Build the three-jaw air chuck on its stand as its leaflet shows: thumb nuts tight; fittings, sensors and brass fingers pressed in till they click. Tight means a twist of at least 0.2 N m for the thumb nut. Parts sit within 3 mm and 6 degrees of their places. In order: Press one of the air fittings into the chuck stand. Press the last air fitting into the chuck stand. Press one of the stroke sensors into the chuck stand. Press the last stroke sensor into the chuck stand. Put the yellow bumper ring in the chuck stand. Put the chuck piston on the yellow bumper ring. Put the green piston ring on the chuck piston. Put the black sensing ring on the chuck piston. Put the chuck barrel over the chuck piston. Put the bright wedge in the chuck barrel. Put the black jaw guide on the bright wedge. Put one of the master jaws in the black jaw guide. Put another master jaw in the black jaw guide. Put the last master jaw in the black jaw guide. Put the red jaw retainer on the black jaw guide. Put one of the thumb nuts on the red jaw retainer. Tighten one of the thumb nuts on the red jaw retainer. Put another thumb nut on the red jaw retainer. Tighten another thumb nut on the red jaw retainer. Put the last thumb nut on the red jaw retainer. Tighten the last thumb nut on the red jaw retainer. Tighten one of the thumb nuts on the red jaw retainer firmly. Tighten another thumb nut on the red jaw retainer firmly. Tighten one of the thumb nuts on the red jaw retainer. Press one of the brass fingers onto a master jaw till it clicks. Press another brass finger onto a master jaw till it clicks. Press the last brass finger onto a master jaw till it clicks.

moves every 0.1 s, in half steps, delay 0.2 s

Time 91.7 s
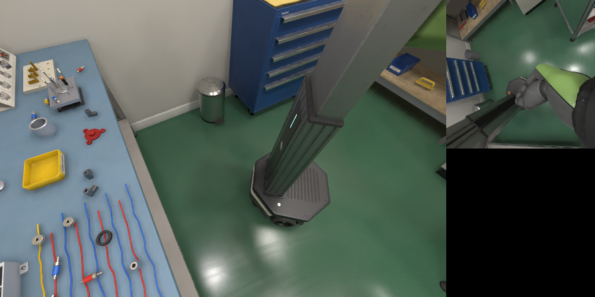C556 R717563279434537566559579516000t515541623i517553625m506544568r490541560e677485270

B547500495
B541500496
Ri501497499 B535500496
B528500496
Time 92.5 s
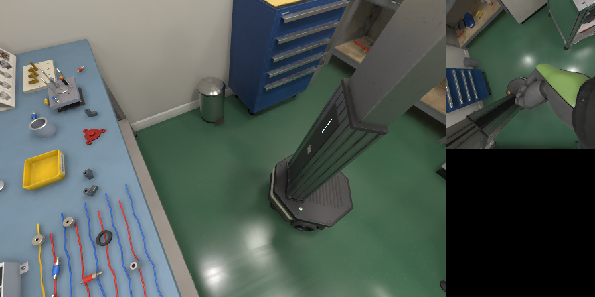C556 R746563269436537567560579514000t515541623i517552625m506544568r490541560e709485261

hold
hold
hold
R498504486501504492500
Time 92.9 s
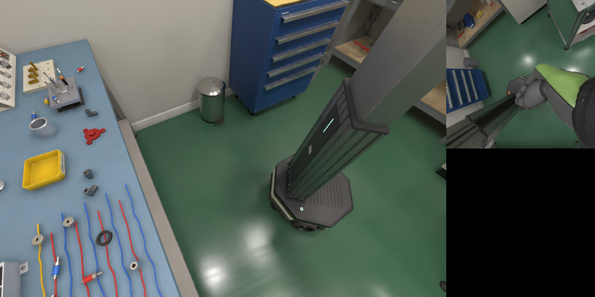C556 R745563269436537567560579514000t515541623i517552625m506544568r490541560e710485260

R490506470502508484500
R482510457503510478500
R480514448504512472500
R478520444503514470500
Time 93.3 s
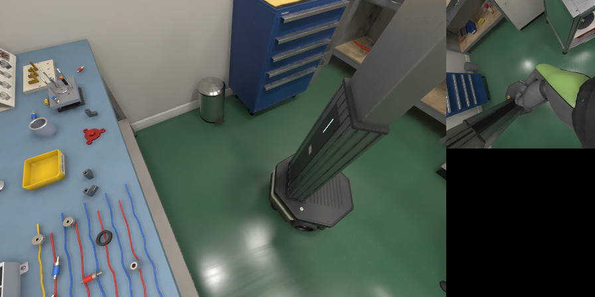C556 R745564265441540570566574513000t515541623i517552625m506544568r490541560e706486258

R476522444503516468500
R472526445501518468500
R470530445501518468500
R468534446499518469500
